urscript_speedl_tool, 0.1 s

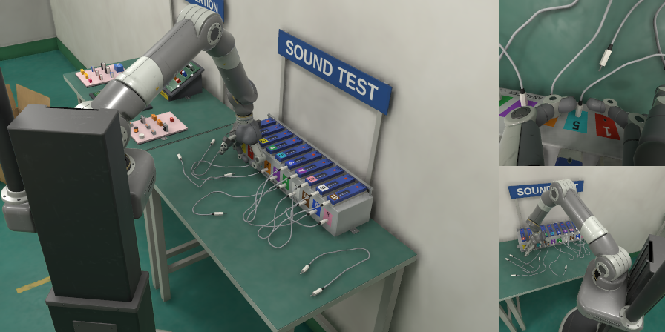R 16 1063 1567, 10 99 -3, -63 9 77, 16, tips 0 -21 158, 30 125 157, 0 18 160, -30 119 162. Base. Camera 1912, 1 57 82, 100 -1 0

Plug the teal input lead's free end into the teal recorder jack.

speedl(in_tool([0.112, 0.019, -0.080, -0.08, 0.03, 0.09]), a=5)
rq_move(228)
set_thumb([0.000, 0.000, 0.000])
set_index([0.000, 0.000, 0.000])
set_middle([0.000, 0.000, 0.000])
set_ring([0.000, -0.018, 0.016])
set_base([0.000, 0.000, 0.00])
